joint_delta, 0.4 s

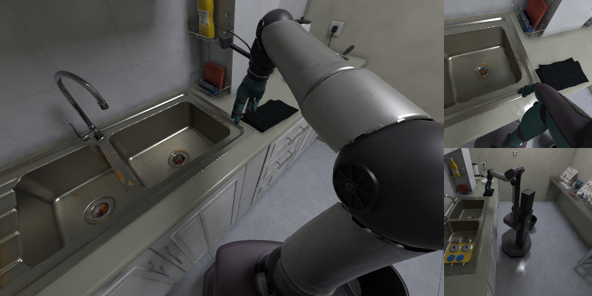R joints -9 6 0 80 11 86 18, 437 126 1012, -51 27 -82, 85 -1 -53, 96, tips 15 -12 123, 24 105 124, 6 106 125, -10 40 66, -22 39 60. Torso joints 451. Base. Head 2 48. Camera 20 157 1335, 67 2 -74, 4 -100 0

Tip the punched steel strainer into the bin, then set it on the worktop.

R295530513503464394460500t500500500i500500500m500500500r500500500l500500500 B500500500
